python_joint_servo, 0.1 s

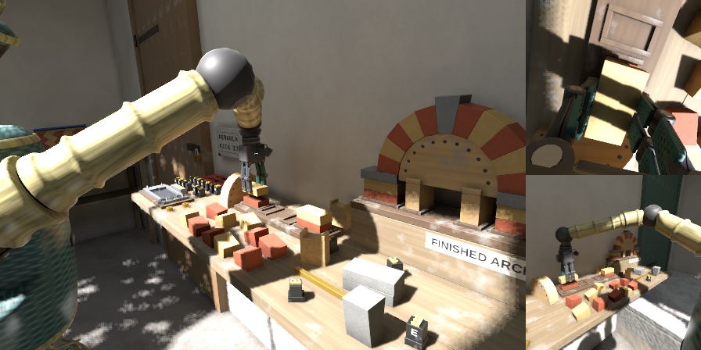R joints 118 9 64 84 -59 -74 -34, 768 139 943, 0 0 -100, -99 -14 0, 48. Torso joints 510. Camera 297 -892 1246, 43 87 -23, 89 -46 -7
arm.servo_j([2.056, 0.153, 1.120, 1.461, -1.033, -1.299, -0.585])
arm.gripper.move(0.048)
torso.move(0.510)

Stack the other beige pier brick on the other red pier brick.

arm.servo_j([2.056, 0.154, 1.119, 1.461, -1.033, -1.297, -0.587])
arm.gripper.move(0.036)
